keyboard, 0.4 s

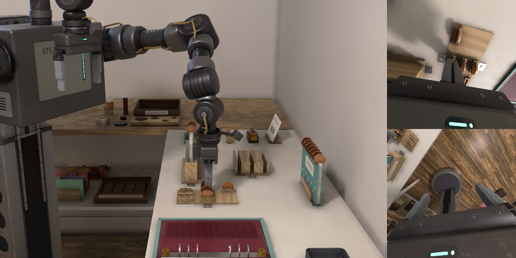R -282 228 1201, 0 100 0, -53 0 -85, 110. L 42 535 1297, 0 100 0, 0 0 -100, 3. Camera 570, 0 28 96, 100 0 0

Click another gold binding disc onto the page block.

L> a1 r82 w3 x3
